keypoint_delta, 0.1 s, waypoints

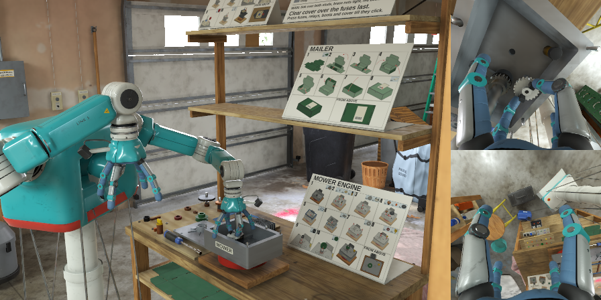R -220 307 981, 1 100 1, 32 -1 95, 126, tips 0 -73 123, 72 0 123, 0 72 123, -72 0 123. L 19 603 1476, 1 100 -3, 48 -4 -87, 32, tips 0 23 122, 75 0 122, 0 -23 123, -75 0 121. Base. Camera 751, 0 21 98, 100 2 0

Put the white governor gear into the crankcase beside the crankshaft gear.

R501500501499499498499501498i500500500r500500500 L501515500492501512505500488t500492497i500500500m500511496r500500500 B500500500
